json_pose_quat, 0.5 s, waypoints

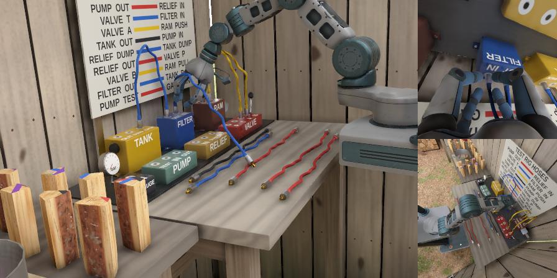R 774 72 157, 46 31 -83, 17 89 42, 34, tips 0 -26 158, 26 0 157, 0 27 158, -26 0 158. Base. Camera -335 1281 445, 62 -74 -26, -78 -63 -7
{"arm": {"position": [0.774, 0.072, 0.157], "rotation": [0.215, 0.131, 0.949, 0.192], "gripper": 0.034, "thumb": [0.000, -0.026, 0.158], "index": [0.026, 0.000, 0.157], "middle": [0.000, 0.027, 0.158], "ring": [-0.026, 0.000, 0.158]}, "base": [0.000, 0.000, 0.000]}

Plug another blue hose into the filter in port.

{"arm": {"position": [0.695, 0.058, 0.231], "rotation": [0.227, 0.230, 0.932, 0.165], "gripper": 0.035, "index": [0.025, 0.000, 0.158], "middle": [0.000, 0.028, 0.158]}, "base": [0.000, 0.000, 0.001]}
